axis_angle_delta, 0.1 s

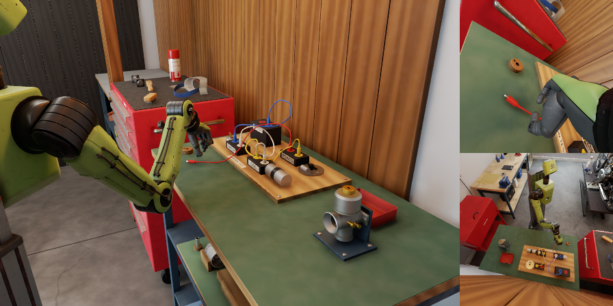R 597 -223 38, 4 -24 -97, 99 12 1, 11, tips 17 29 107, 18 65 108, 6 43 74, -10 40 66. Base. Camera -456 -738 518, 86 34 -38, 35 -93 -3

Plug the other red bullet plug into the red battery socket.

position: 0.0 0.3 -0.8; rotation: 0.73 0.48 -0.48 1.9; gripper: 1.1; thumb: 0.1 -0.1 0.0; middle: 0.0 0.1 -0.1; ring: 0.0 0.0 0.0
base: 0.0 0.0 0.0
